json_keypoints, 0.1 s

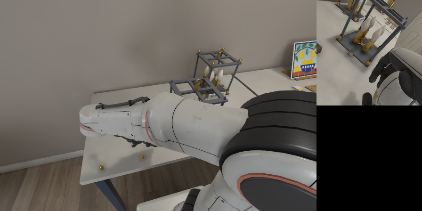R 389 101 934, 4 -6 -100, 19 -98 7, 15, tips 24 41 154, 25 93 157, 9 62 105, -14 57 94, -30 55 84. Base. Head -14 43. Camera 21 137 1496, 71 -18 -68, -25 -97 0
{"arm": {"points": [384.7, 108.2, 1053.7, 386.2, 118.1, 932.8, 392.8, 83.5, 935.2], "thumb": [24.2, 40.9, 154.4], "index": [24.7, 92.9, 156.6], "middle": [9.0, 61.9, 105.0], "ring": [-13.8, 56.8, 93.5], "little": [-30.4, 55.2, 84.3]}, "base": [0.0, 0.0, 0.000], "head": [-0.250, 0.750]}

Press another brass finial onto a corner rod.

{"arm": {"points": [364.6, 129.3, 1006.4, 365.1, 141.1, 885.7, 371.3, 106.7, 887.4], "thumb": [24.1, 40.8, 154.4], "index": [24.4, 93.4, 156.6], "middle": [9.0, 62.0, 104.7], "ring": [-13.8, 56.4, 93.1], "little": [-30.2, 54.6, 83.8]}, "base": [0.0, -0.1, 0.000]}
